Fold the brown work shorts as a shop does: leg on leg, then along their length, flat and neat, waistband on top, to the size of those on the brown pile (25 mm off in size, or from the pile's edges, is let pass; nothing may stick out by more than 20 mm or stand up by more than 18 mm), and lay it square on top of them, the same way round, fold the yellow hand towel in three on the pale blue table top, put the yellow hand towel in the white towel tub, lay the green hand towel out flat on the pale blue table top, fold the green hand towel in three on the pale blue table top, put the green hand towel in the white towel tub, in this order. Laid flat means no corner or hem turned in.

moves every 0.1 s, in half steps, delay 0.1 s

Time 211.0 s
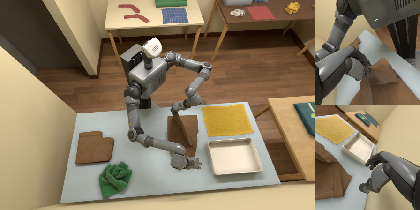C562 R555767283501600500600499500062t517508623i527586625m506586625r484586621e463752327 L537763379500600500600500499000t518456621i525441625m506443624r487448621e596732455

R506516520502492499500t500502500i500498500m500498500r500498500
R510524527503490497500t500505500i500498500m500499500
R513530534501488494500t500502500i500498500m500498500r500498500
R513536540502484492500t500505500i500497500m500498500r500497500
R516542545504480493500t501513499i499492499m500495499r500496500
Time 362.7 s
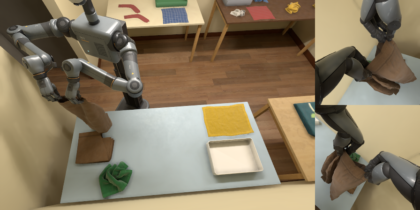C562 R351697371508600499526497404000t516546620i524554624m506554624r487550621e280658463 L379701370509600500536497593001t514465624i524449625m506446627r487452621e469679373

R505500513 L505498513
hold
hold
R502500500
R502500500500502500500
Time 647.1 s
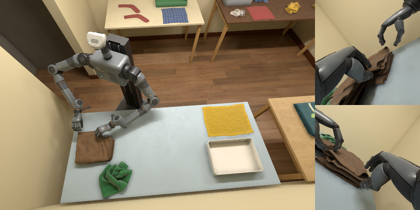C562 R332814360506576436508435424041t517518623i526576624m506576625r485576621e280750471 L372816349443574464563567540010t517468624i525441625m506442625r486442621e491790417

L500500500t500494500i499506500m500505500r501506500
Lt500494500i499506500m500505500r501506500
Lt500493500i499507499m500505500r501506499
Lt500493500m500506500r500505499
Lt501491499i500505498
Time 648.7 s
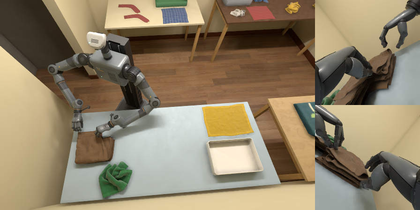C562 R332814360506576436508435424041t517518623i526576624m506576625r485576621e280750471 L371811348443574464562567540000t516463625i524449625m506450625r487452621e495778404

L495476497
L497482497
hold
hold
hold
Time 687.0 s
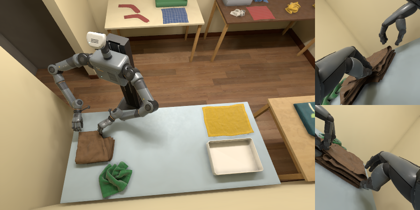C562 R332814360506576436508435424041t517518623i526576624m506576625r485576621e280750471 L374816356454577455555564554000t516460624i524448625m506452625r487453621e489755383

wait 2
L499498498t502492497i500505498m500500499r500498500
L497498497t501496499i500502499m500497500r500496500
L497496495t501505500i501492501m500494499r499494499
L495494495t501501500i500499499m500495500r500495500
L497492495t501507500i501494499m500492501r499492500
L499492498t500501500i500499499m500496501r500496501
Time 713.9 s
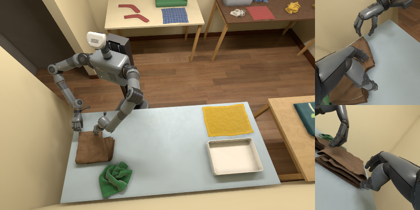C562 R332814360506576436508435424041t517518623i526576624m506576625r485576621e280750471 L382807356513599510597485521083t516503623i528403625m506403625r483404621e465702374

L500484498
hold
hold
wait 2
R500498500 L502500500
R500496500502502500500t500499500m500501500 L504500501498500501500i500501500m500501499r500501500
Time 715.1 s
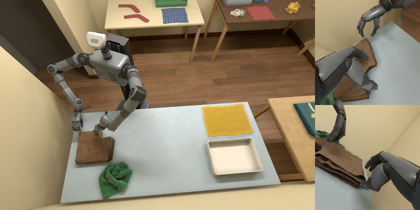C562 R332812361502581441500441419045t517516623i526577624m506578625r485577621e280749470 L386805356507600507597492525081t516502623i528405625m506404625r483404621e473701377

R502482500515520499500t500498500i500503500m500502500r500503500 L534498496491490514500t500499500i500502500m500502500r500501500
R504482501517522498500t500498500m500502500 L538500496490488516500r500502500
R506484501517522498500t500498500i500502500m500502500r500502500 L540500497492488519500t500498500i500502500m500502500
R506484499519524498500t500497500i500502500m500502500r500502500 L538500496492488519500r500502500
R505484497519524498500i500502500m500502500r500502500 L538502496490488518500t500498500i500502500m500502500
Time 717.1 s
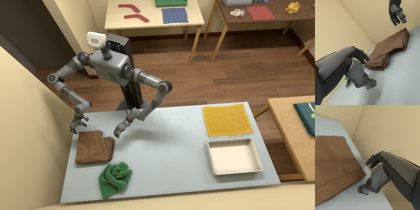C562 R338804354506600493420501441075t517501624i528593625m506592625r483593621e294747439 L420808349468585458555553564065t517494623i527413625m506412624r484412621e514724404

R508498481511520490500 L523514497492484508500i500501500r500501500
R506498483508518492500t500497500i500502500m500503500r500503500 L517512498492486506500m500501500
R506500485506516491500i500502500 L515510497495486505500m500501500
R505500489504512493500m500502500 L511508496495490505500e496506491
R504498493503510495500 L509506498495492503500m500501500
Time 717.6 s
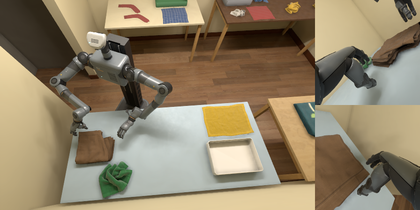C562 R340804350514599499412512455082t517497624i528596625m506596625r483596621e299748433 L426811348469580449543560567063t517493623i527413625m506413625r484413621e514727403

R501500494 L504502499497494503500
R501500496502504499500 L504502501
hold
hold
L500500500
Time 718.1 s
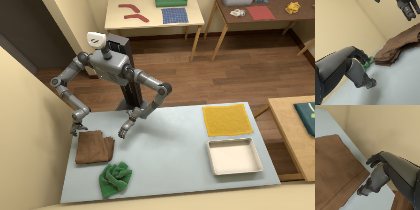C562 R340804349515599501410514458082t517497624i528596625m506596625r483596621e300749432 L426812347469579447541561568063t517493623i527413625m506414625r484413621e514728403

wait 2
R504500499500504500500
R511500496500508500500
R516500493498514501500
R516504493498518501500
R511522496500514500500
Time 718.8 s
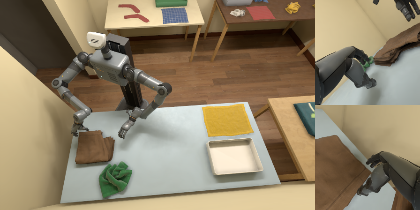C562 R343804348515599498407513467082t517497624i528596625m506596625r483596621e304750429 L426812347469579447541561568063t517493623i527413625m506414625r484413621e514728403

R502540499500508500500
R498556500e508516500
R498560500
R500546500
R500530500
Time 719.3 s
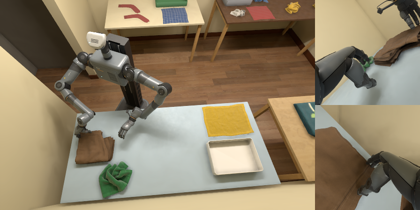C562 R343817347515599498405513470082t517497624i528596625m506596625r483596621e306755429 L426812347469579447541561568063t517493623i527413625m506414625r484413621e514728403

R500514502
hold
hold
hold
R500504500
R500508500
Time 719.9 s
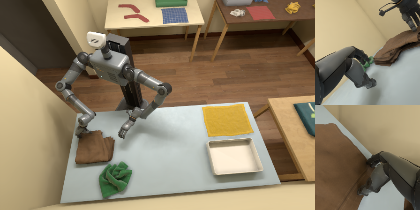C562 R343819347515599498405513470082t517497624i528596625m506596625r483596621e307756429 L426812347469579447541561568063t517493623i527413625m506414625r484413621e514728403

R502512500
R502514500
R502514500
R502512500
R500512500
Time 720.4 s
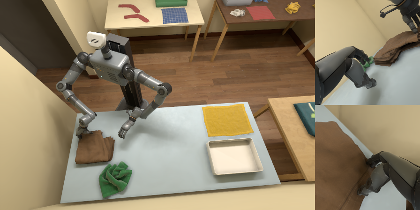C562 R344822347514599497405513470083t517497624i528596625m506597625r483596621e308757429 L426812347469579447541561568063t517493623i527413625m506414625r484413621e514728403

R500512500
R500512500
R502512500r500501500
R502514500t500499500
hold
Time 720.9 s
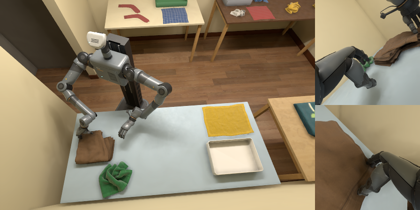C562 R344822347514599497405512470083t517497624i528596625m506597624r483596621e308757429 L427812348469579447541561568063t517493623i527413625m506414625r484413621e514728403

hold
Rr500501499
Rt501500500
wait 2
R500496500
R500486500
R500472500503500495500i500500501m500499501r500500501
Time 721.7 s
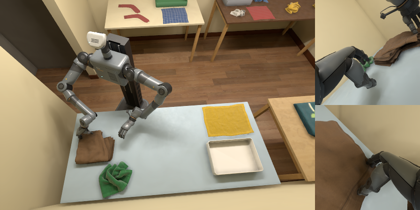C562 R344821347514599497405512470083t517497624i528596625m506597624r483597620e308757429 L426812347469579447541561568063t517493623i527413625m506414625r484413621e514728403

R500454500r500499501
R498442500t499500500
R498444501502500499500i500500499
R500456500i500500499m500501499
R500468500500500498500e495482497
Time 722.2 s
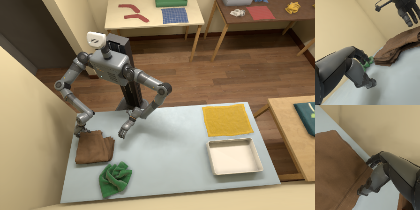C562 R344809347516599499406515471083t517497624i528596625m506596625r483596621e306753428 L426812347469579447541561568063t517493623i527413625m506414625r484413621e514728403

R500482500
hold
hold
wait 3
R498500500
hold
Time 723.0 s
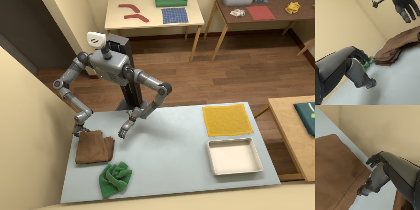C562 R344806347517599499406516471083t516497624i528596625m506597624r483596621e305751428 L426812347469579447541561568063t517493623i527413625m506414625r484413621e514728403

hold
hold
R502500484
R507500463
R512502439
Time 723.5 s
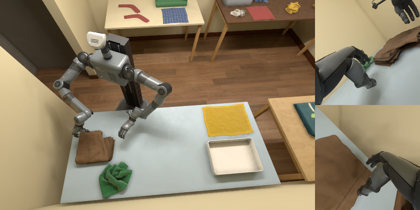C562 R344806343517599499406516471083t516497624i528596625m506597624r483596621e308751426 L426812347469579447541561568063t517493623i527413625m506414625r484413621e514728403

R514502421500500502500
R513504427
R512506441498500501500
R507514463
R502526482498500501500
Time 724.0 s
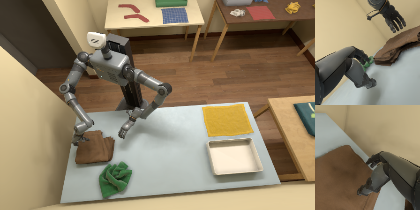C562 R347808326516599499406515471083t516497624i528596625m506597624r483596621e323749417 L427812347469579447540561568063t517493623i527413625m506414625r484413621e514728403

R497544493e515512497
R499554498e512516501
R498544500
R500528500
hold
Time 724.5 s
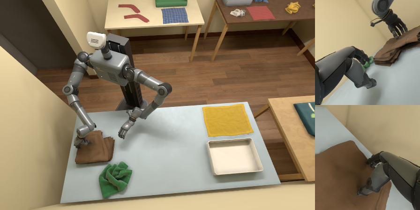C562 R347819325515599499405514471083t516497624i528596625m506597624r483596621e327753417 L426812347469579447541561568063t517493623i527413625m506414625r484413621e514728403

R500506502
hold
Rm500500501
hold
R500504500
R500508500
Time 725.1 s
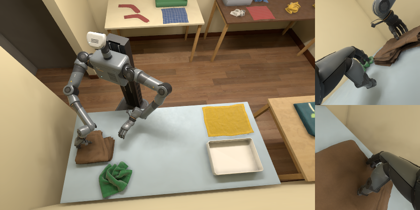C562 R347819326515599499405514471083t516497624i528596625m506597625r483596621e327753417 L426812347469579447541561568063t517493623i527413625m506414625r484413621e514728403

R502510500i500499501
R502510499
R502510499
R502510500500500500500
R502510500m500500499
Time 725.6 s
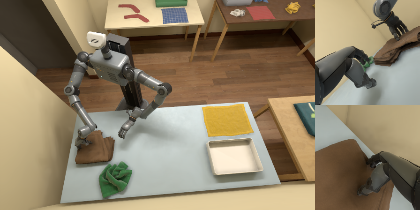C562 R347821326515599498405513471083t516497624i528596625m506597625r483596621e328754417 L426812347469579447541561568063t517493623i527413625m506414625r484413621e514728403

R502512500i500500499
hold
R502512499r500501499
R502514499
hold
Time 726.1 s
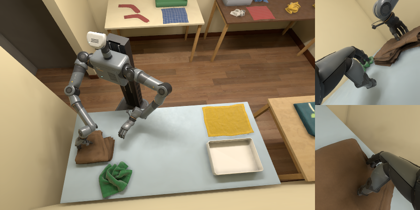C562 R347822325514599498405512471083t516497624i528596624m506597624r483596621e329755416 L426812348469579447541561568063t517493623i527413625m506414625r484413621e514728403

Rt501500500m500500501
Ri500500501
Rr500500501
hold
R499502498500500500500m500499501
R500498498500500498500
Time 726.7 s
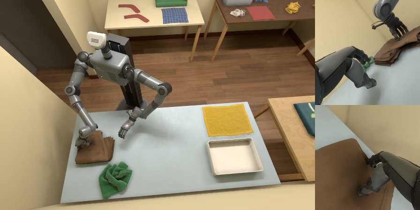C562 R347822326513599498405512471083t517497624i528596625m506597624r483597621e329754416 L427812348469579447541562568063t517493623i527413625m506414625r484413621e514728403

R500496500501500494500
R500482502501500494500
R500468500501500494500
R500458500i500500499
R500456500
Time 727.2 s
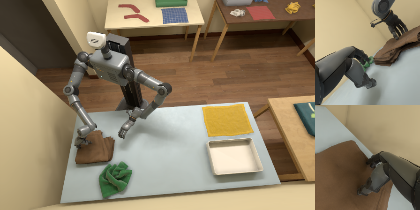C562 R347817325516599498405515471083t517497624i528596625m506596625r483597621e326752417 L426812347469579447541561568063t517493623i527413625m506414625r484413621e514728403

R500464500
R500474500500500498500m500500499
R500484500
hold
hold
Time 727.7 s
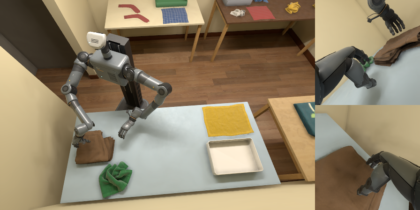C562 R348809325517599499406516471082t517497624i528596624m506596624r483597621e325750416 L426812347469579447541561568063t517493623i527413625m506414625r484413621e514728403

hold
R500500500500498500500
hold
R499500498500496500500
R501498496500492500500
R501496494500488502500
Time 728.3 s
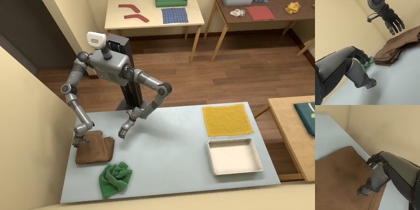C562 R347809325517599499406516469083t517497624i528596624m506596624r483597621e324750416 L426812347469579447541561568063t517493623i527413625m506414625r484413621e514728403

R502496492500486502500
R500496490500484500500
R500496490500482500500
R501496488500480500500
R503496488500478500500e494488499
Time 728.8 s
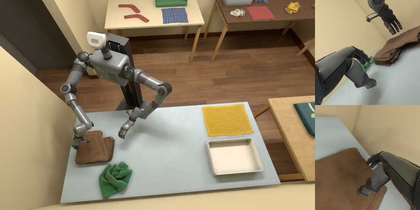C562 R348808323516599502412515455083t517497624i528596624m506596624r483597621e324749416 L426812347469579447541561568063t517493623i527413625m506414625r484413621e514728403

R501494486498476500500
R501494486498476501500
R501496486500476502500
R501496486500476500500
R503496486500476500500
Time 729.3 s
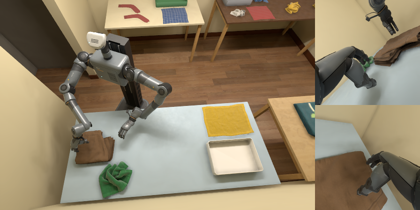C562 R348807319514599505424514436083t517497624i528596624m506596624r483597621e323747416 L426812347469579447541561568063t517493623i527413625m506414625r484413621e514728403

R501498486500476500500
R501500486498476500500
R501498486498476500500
R500500484500476500500
R498500481500476500500
